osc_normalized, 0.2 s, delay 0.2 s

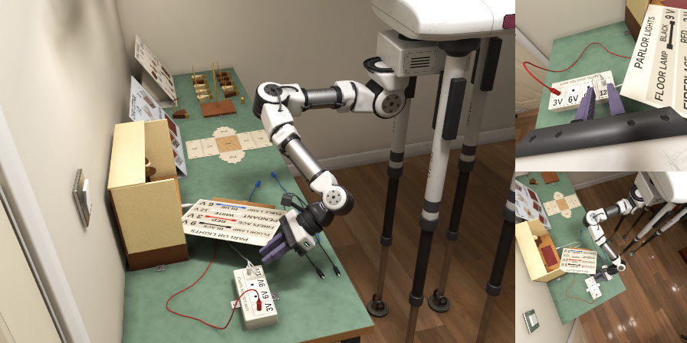R 650 406 910, 81 9 -58, 12 -99 1, 23. Base. Camera 697 1276 1680, -4 -86 -52, -99 9 -7

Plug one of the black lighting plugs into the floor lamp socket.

[0.000, 0.000, 0.000, 0.000, 0.000, 0.000, 0.59, 0.000, 0.000, 0.000]
